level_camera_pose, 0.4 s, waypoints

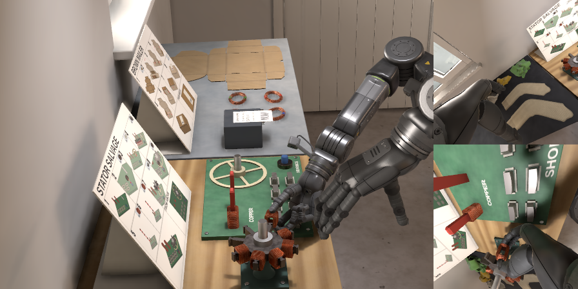R 81 856 1313, -72 3 -70, 1 100 4, 29, tips 15 25 124, 23 70 125, 6 70 125, -10 42 56, -22 41 51. L 183 577 866, 0 100 0, 100 0 1, 96, tips 15 12 123, 21 -106 124, 4 -106 125, -13 -107 122, -28 -104 102. Base. Camera 939, -2 45 89, 100 5 0
R520714578428503430501600504029t500500500i500500500m500500500r500500500l500500500 L546644466500600500600500501096t500500500i500500500m500500500r500500500l500500500 B500500500

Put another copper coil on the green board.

R515708583434539436506588547015t501518495i499492498m501492497l501499501 L546645466500600500600500501096
